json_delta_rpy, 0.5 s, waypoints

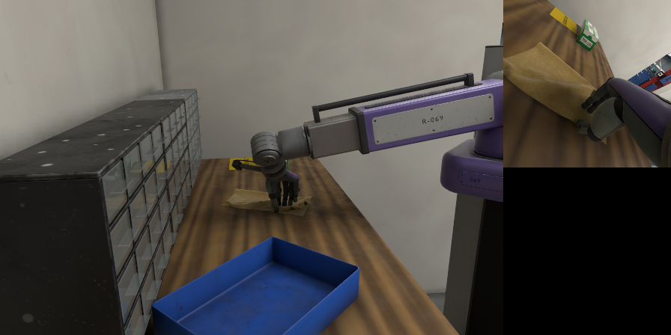R 300 -484 18, -8 -3 -100, -94 -34 8, 22, tips 15 29 122, 21 66 123, 4 66 123, -13 67 120, -28 69 107. Camera 1093 163 423, -70 -66 -28, -68 73 -3

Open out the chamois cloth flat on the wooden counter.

{"arm": {"position": {"x": -5.5, "y": -2.0, "z": 0.4}, "thumb": {"thumb_x": 0.2, "thumb_y": 0.2, "thumb_z": 0.3}, "index": {"index_x": 0.0, "index_y": 0.8, "index_z": 0.0}, "middle": {"middle_x": 0.0, "middle_y": -0.2, "middle_z": 0.1}, "ring": {"ring_x": 0.0, "ring_y": -0.1, "ring_z": 0.0}, "little": {"little_x": 0.1, "little_y": 0.3, "little_z": 0.0}}}
